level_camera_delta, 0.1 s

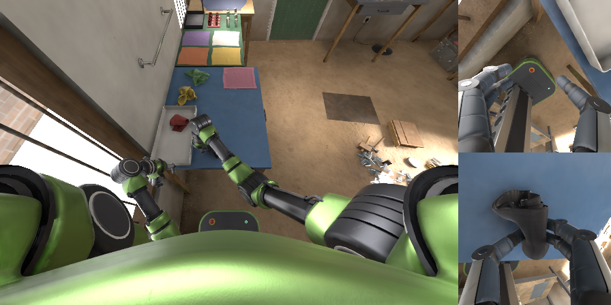R -92 757 415, 38 90 20, 80 -43 43, 18, tips 0 -18 144, 12 17 146, -12 17 146. L -311 733 234, 0 100 0, 71 0 71, 65, tips 0 42 146, 12 -41 147, -12 -41 147. Base. Head 0 63. Camera 1575, 0 89 45, 100 0 0

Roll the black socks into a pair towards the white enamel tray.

R489504493507498488485t500503499i500498499m500498499 L500500500500500500501t500500500i500500500m500500500 B500500500 E501500
